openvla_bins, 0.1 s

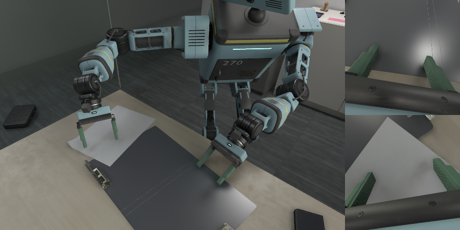R -264 93 873, 18 97 16, -93 23 -29, 103. L 123 187 778, -67 73 -12, -64 -48 60, 80. Camera 645, 0 -78 -62

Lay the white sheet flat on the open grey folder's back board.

134 132 123 129 117 121 162 128 128 128 128 128 128 186
